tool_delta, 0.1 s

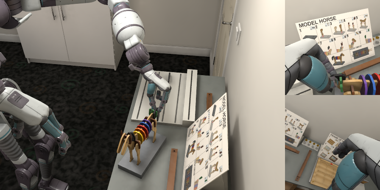R -279 620 551, 1 100 0, 95 0 -30, 119, tips 21 -14 152, 30 130 154, 6 130 155. L 51 964 1037, -10 91 -41, -97 0 24, 0, tips 22 -45 153, 25 -69 156, 9 -56 79. Base. Camera 1152, -1 65 76, 100 2 0

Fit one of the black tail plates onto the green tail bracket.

R500500500t500500500i500500500m500500500 L501500500t500502500i500498500m500500500 B500500500
